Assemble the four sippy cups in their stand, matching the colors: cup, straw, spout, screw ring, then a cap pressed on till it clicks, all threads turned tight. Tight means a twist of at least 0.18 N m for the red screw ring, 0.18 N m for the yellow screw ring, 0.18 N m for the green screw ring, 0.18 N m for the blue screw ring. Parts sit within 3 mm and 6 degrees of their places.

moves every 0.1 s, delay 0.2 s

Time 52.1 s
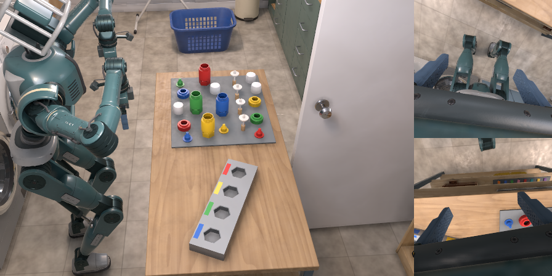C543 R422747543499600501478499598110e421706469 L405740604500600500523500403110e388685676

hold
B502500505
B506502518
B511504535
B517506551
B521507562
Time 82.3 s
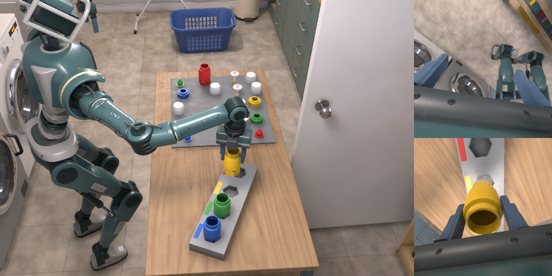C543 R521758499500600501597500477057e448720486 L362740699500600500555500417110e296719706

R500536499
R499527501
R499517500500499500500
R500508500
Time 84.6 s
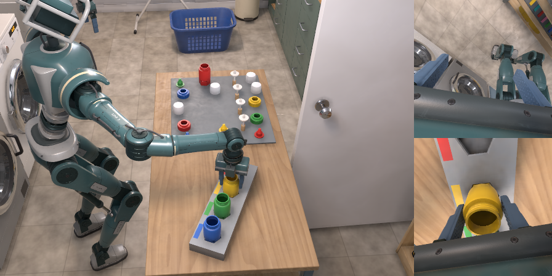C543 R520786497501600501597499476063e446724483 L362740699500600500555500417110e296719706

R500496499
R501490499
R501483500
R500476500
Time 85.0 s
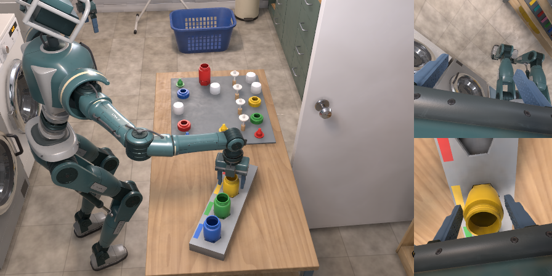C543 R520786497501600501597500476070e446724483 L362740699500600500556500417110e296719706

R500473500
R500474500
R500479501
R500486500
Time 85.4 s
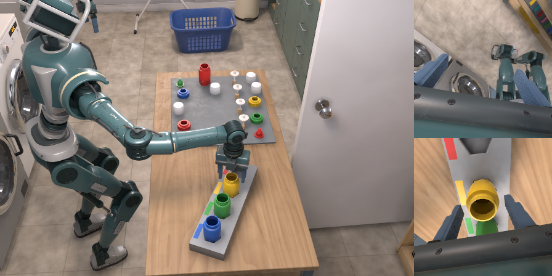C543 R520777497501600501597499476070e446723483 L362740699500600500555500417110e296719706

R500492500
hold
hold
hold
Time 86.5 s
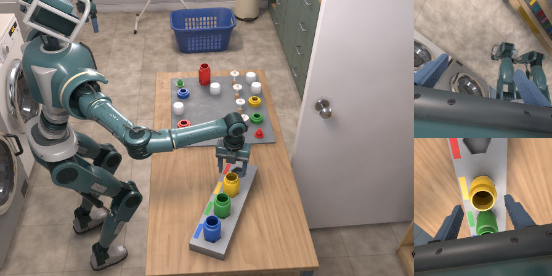C543 R520770497501600501597500476070e446723483 L362740699500600500555500417110e296719706

hold
B505504504
B513511511
B522519519
B529526526
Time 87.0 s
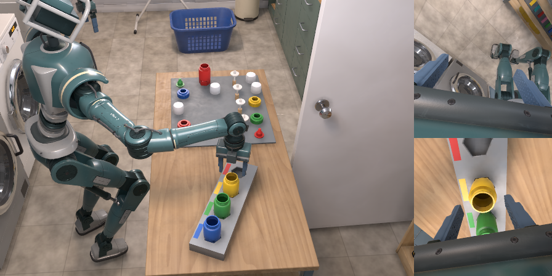C543 R521771499501600501597500477070e446723484 L361740700500600500556500417110e296719707

B534531531
B537534534
B539534535
B537533534
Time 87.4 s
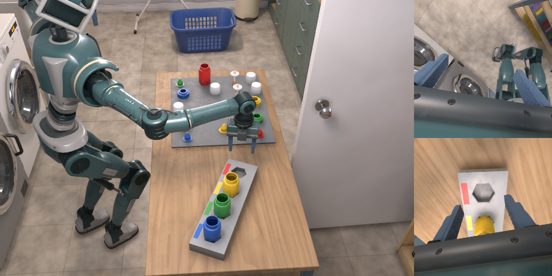C543 R532771530501600501599500485070e457723506 L356740717500600500562500422110e291719717

B533530530
B527525525
B520517518
B512509511
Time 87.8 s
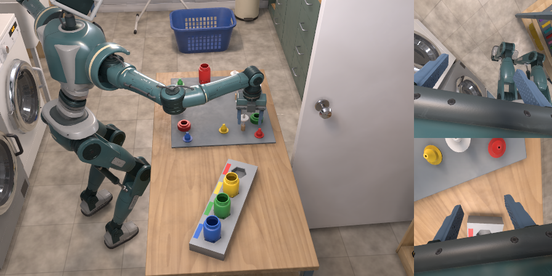C543 R541770567500600501600500494070e469723537 L348740737500600500570500428110e283719731

hold
hold
hold
hold
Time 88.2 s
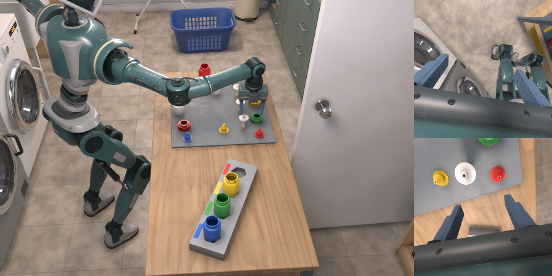C543 R543771578500600501600500497070e473723549 L346740742500600500572500430110e280719735

hold
hold
hold
R496500508500500500512
R491500518
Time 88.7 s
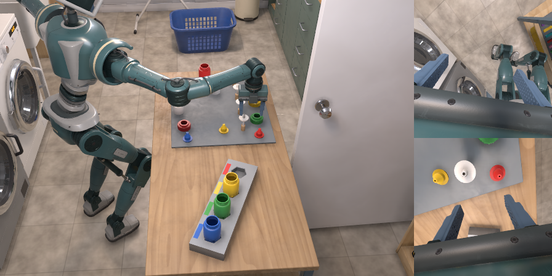C543 R543770577501600501600500497070e473723548 L346740742500600500572500430110e280719735

R486500530
R481501539
R478501547
R476501550
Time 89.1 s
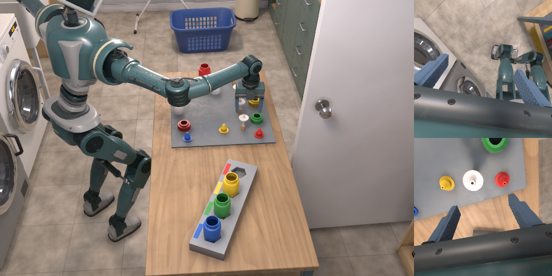C543 R539771584500600501600500497082e473723548 L346740742500600500572500430110e280719735

R475501552
R475501552
R476501552
R476501551
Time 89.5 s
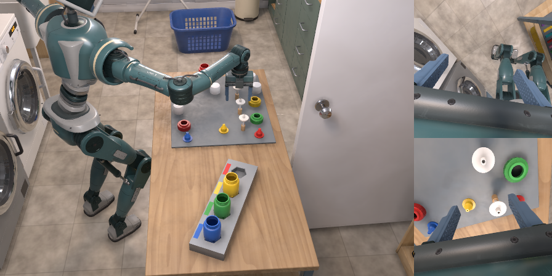C543 R529771605500600500600500497082e476723552 L346740742500600500572500430110e280719735

R475501551e513499524
R475501552e513498528
R476501552501500499500
R476501551
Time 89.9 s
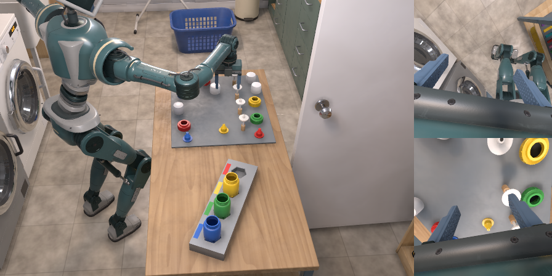C543 R519771626500600500600500497082e481724562 L346740742500600500572500430110e280718735

R475501551
R475501551
R476501551
R476501550
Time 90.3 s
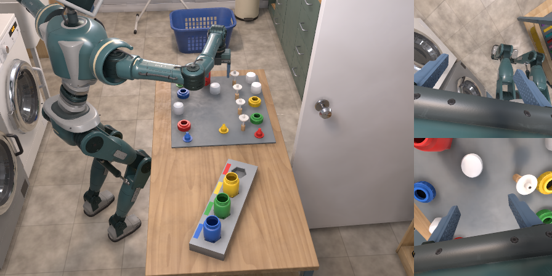C543 R509772648501600500600499497082e486724576 L346740742500600500572500430110e280719735

R479501544
R482502537
R488502526e499498523
R492501516e499498515
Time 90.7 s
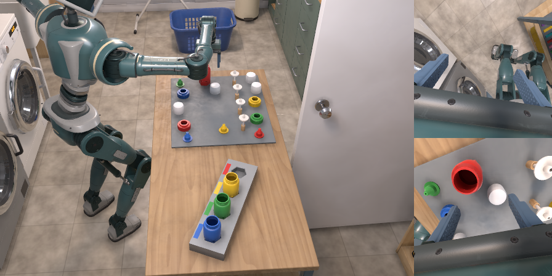C543 R499772669500600500600500497082e488725594 L346740742500600500572500430110e280719735

R497500507e500497507
R499500502e500498502
hold
hold
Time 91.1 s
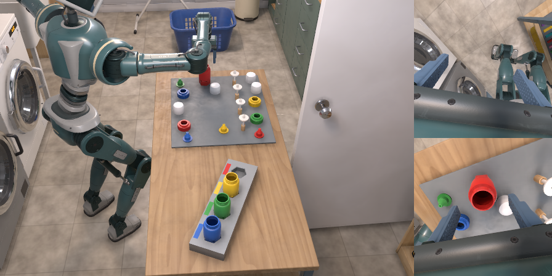C543 R495773677500600500600500497082e488724602 L346740742500600500572500430110e280719735

R500510499
R500521499
R499530499500500501500
R499532500500500501483
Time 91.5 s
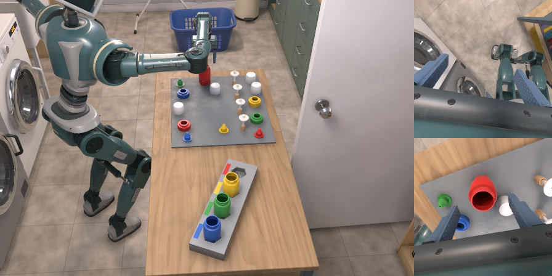C543 R495774677500600500600500497082e488725602 L346740742500600500572500430110e280719735

R500527500
R500518500500500500471
R500508500
hold
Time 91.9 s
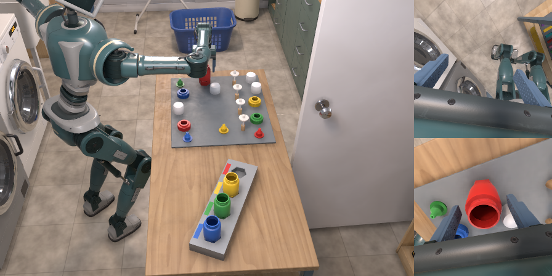C543 R495786677499600500600501497073e488730602 L346740742500600500572500430110e280719735

hold
R500491500
R500480500500501500494
R501468499
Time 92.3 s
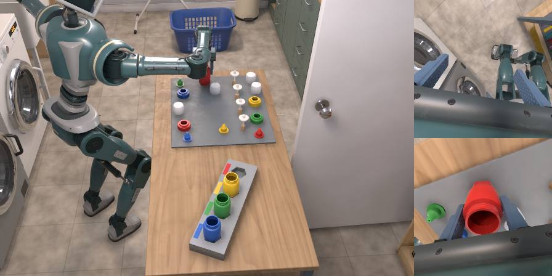C543 R495788677499600500600501496057e488731602 L346740742500600500572500430110e280719735

R501462495500501500500
R504466485500501500500
R507474472500502500500
R510484459
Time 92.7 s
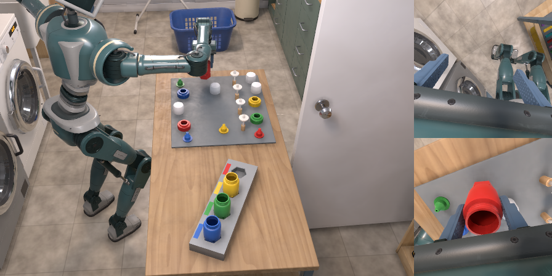C543 R495776676499600500600501496057e488726601 L346740742500600500572500430110e280719735

R512490450499501500500
R512493446499501500500
R512493446
R512492446500501500500
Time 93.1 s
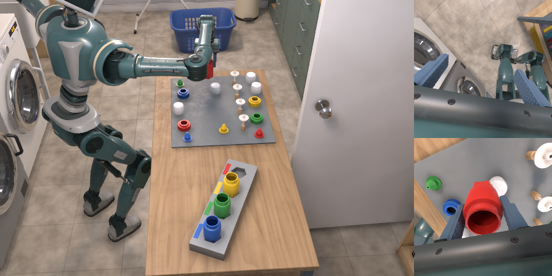C543 R499768660500600500600500494057e488723586 L346740742500600500572500430110e280719735

R512492446499502500500
R512493445
R513493446499501501500
R513493446500501501500
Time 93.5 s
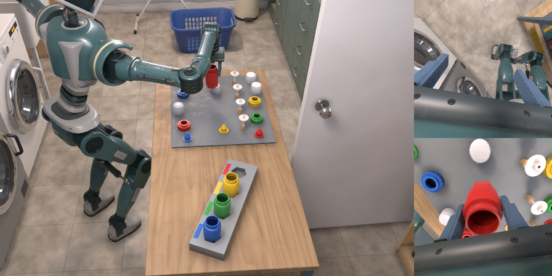C543 R504765637500600500600500492057e483723565 L346740742500600500572500430110e280719735

R512493445
R512493445499501500500
R512492446499502500500
R513493446
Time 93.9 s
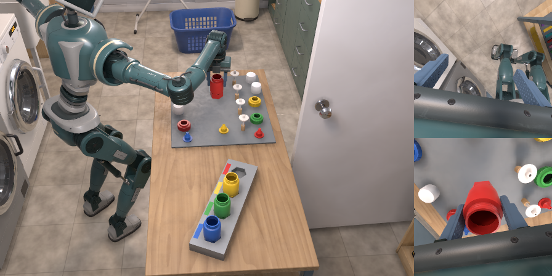C543 R509763614499600501600501491057e473723549 L346740742500600500572500430110e280719735

R513493445
R512494445499502500500
R512495446
R512496446
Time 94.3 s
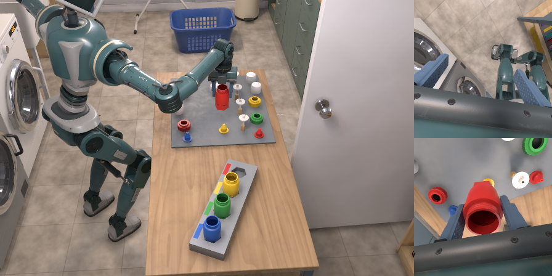C543 R514760591499600500599501489057e464723538 L346740742500600500572500430110e280719735

R512496445500501500500
R512496445e489502492 Le500499500
R512495446500502500500e493502494
R512495446e496501497
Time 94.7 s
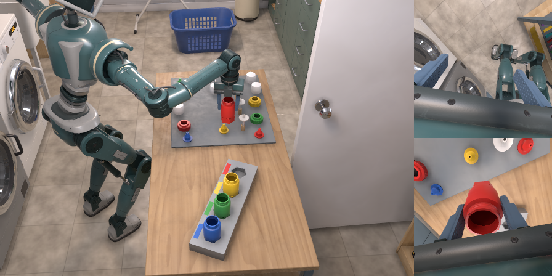C543 R519758567499600500599501487057e456722532 L346740742500600500572500430110e280719735

R512496446499501500500e499499499
R512496446499501500500e503498503
R513496447499501500500e507498505
R511500453499501500500e509499507
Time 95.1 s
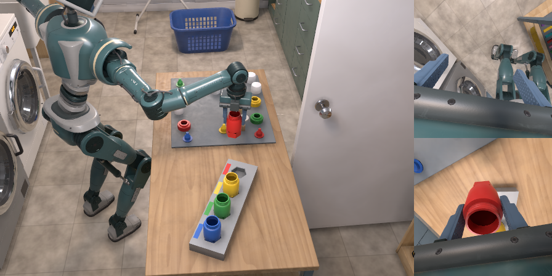C543 R524756544499600501599501485057e454722530 L346740742500600500572500430110e280718735

R509506462499501500500
R506520475499501500500
R504532487
R501538495500501500500
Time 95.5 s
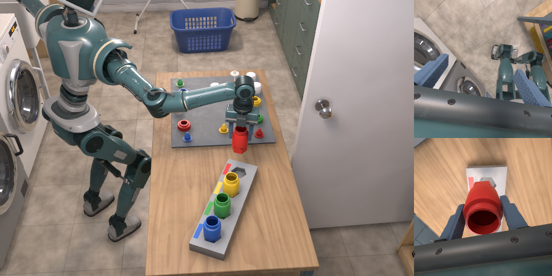C543 R529757524499600501599501483057e457722532 L346740742500600500572500430110e280719735

R500537499
R500528501500501499500
R500517500500501499500
R499507500500501500500
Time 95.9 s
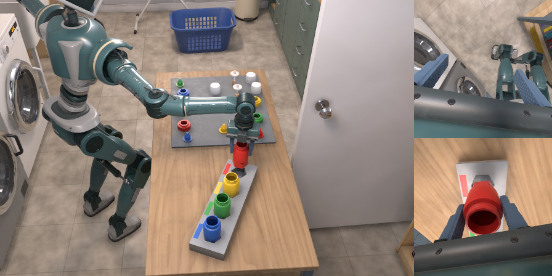C543 R530771521499600500598501482057e456722531 L346740742500600500572500430110e280719735

hold
hold
hold
hold
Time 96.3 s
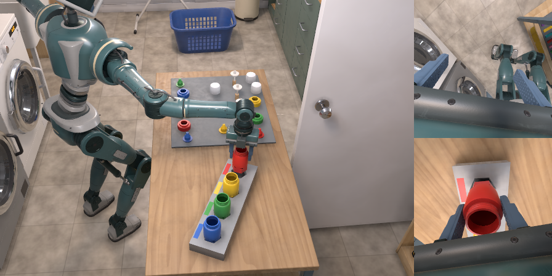C543 R529776521499600500598501480057e455722531 L346740742500600500572500430110e280719735

hold
R501499500
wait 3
R499504500501501499500
R498509499502502498500
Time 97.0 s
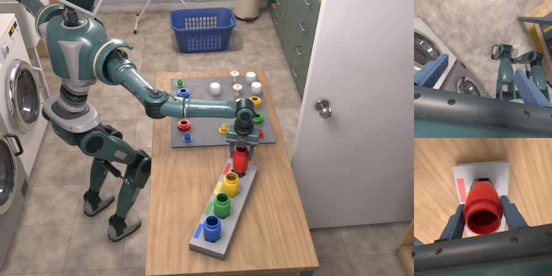C543 R530776521499600500598501480057e455722531 L346740742500600500572500430110e280719735

R498513499501502499500
R499515500
R500517500
R500516500e500505500 Le500500501
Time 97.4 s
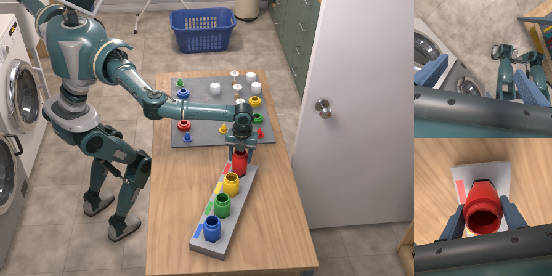C543 R529780521501600501598499478057e454723530 L346740742500600500572500430110e280719735

R500513500
R500509500
hold
R500501500
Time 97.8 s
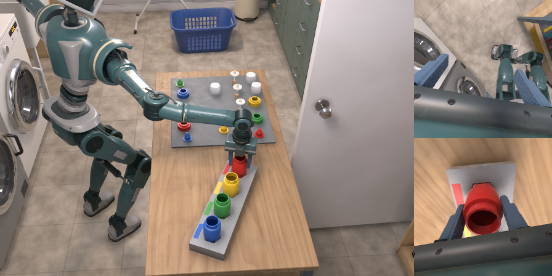C543 R529786520501600501598499478057e454724530 L346740742500600500572500430110e280719735

hold
hold
R500501500500500500513
hold
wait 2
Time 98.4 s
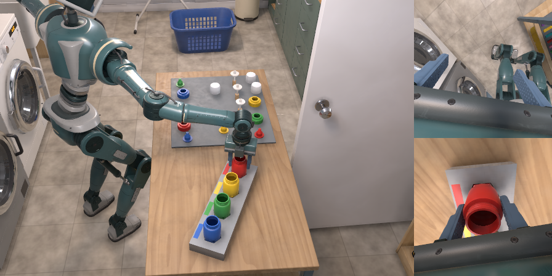C543 R529787521501600501598499478058e454724530 L346740742500600500572500430110e280719735

R500494500
R501486500
R500476501
R500467503
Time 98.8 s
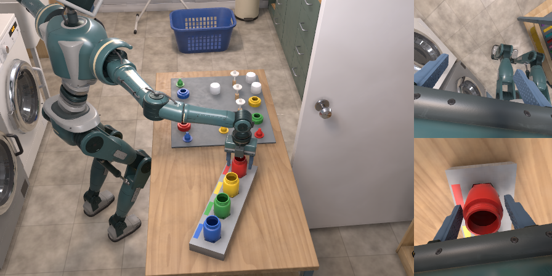C543 R529786520501600501598499478070e454724530 L346740742500600500572500430110e280719735

R500467510
R501476522
R502487535499500500467
R502495546
